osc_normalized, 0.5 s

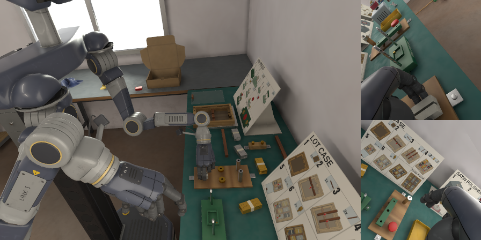R 370 -424 372, 0 0 -100, 100 0 0, 96, tips 15 -12 123, 23 106 124, 6 106 125, -9 40 66, -21 39 60. L 468 -30 28, 1 -4 -100, 1 100 -4, 27, tips 15 -24 125, 24 -66 125, 7 -65 126, -10 -42 56, -22 -42 51. Base. Camera 488 -706 782, -10 82 -56, 99 4 -12

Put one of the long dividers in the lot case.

[0.000, 0.000, 0.000, 0.000, 0.000, 0.000, -1.00, 0.000, 0.000, 0.000, 0.000, 0.000, 0.000, 0.000, 0.000, 0.000, 0.000, 0.000, 0.000, 0.000, 0.000, 0.000, 0.000, -0.003, 0.324, 0.000, 0.000, 0.000, 0.03, -0.001, 0.057, 0.002, 0.001, -0.063, 0.002, 0.001, -0.077, 0.002, 0.003, 0.010, 0.026, 0.000, 0.008, 0.024, 0.000, 0.000, 0.000]
